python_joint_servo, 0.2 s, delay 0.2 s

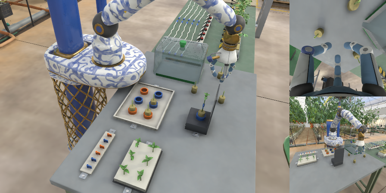R joints -2 45 21 85 -17 53 -82, 576 157 101, 1 3 -100, -33 94 2, 38, tips 0 -27 146, 24 13 146, -24 13 146. Torso joints 589. Base. Camera 631 -802 719, -32 69 -65, 90 44 3
arm.servo_j([-0.041, 0.780, 0.368, 1.481, -0.293, 0.917, -1.423])
arm.gripper.move(0.038)
arm.move_thumb(0.000, -0.027, 0.146)
arm.move_index(0.024, 0.013, 0.146)
arm.move_middle(-0.024, 0.013, 0.146)
torso.move(0.589)
base.move(0.000, 0.000, 0.000)

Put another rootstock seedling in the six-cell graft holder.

arm.servo_j([-0.222, 0.885, 0.400, 1.287, -0.352, 1.033, -1.438])
arm.move_index(0.024, 0.014, 0.146)
arm.move_middle(-0.024, 0.014, 0.146)
